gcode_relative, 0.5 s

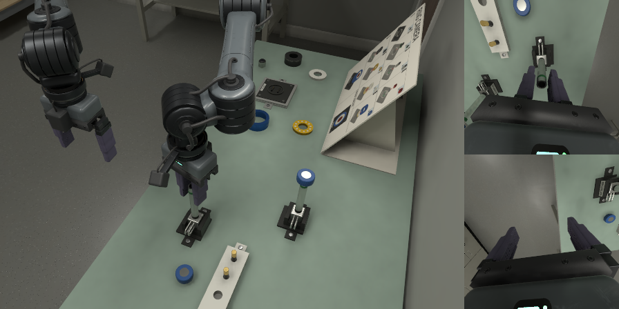R 386 70 1048, 0 0 -100, 0 100 0, 94. L 366 289 982, 1 0 -100, -27 -96 0, 27. Base. Camera 761 533 1563, -65 -26 -72, -38 92 0

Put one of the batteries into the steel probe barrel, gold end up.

T2 G91 G1 X42.5 Y21.6 Z49.7 A0.1 B0.3 C15.0 S27.3
